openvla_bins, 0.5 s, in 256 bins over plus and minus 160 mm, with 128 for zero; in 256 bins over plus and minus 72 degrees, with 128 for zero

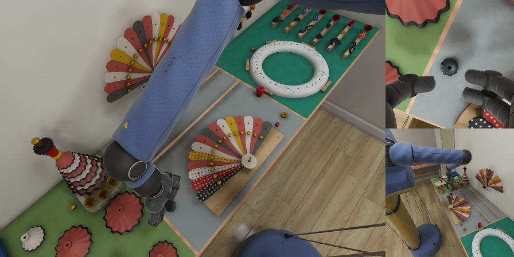R -90 252 732, 8 50 86, 34 -83 45, 40, tips 0 -32 159, 15 31 160, -15 31 160. Base. Camera 1590, -8 -51 -86

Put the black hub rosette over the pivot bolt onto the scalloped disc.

130 141 150 128 128 127 68 128 128 128 128 128 128 128 128 128 128 128 128
